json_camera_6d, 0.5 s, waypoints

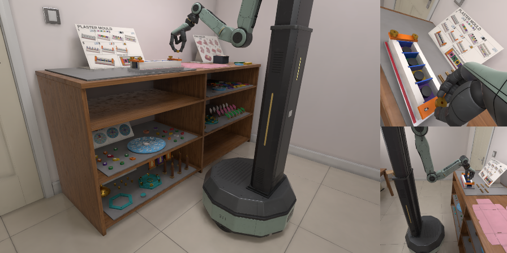R -78 -504 1429, -2 93 35, -97 -10 21, 18, tips 19 37 148, 31 75 150, 8 74 150, -14 51 67. Base. Camera 1045, 2 -94 -35
{"arm": {"position": [-0.078, -0.504, 1.429], "rotation": [-0.230, 0.341, -0.912, -0.973, -0.101, 0.208], "gripper": 0.018, "thumb": [0.019, 0.037, 0.148], "index": [0.031, 0.075, 0.150], "middle": [0.008, 0.074, 0.150], "ring": [-0.014, 0.051, 0.067]}, "base": [0.000, 0.000, 0.000]}

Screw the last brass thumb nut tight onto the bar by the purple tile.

{"arm": {"position": [-0.073, -0.483, 1.422], "rotation": [-0.016, 0.342, -0.939, -1.000, -0.027, 0.007], "gripper": 0.004, "thumb": [0.020, 0.049, 0.145], "index": [0.030, 0.070, 0.148], "middle": [0.008, 0.068, 0.147], "ring": [-0.014, 0.051, 0.067]}, "base": [0.000, 0.000, 0.000]}
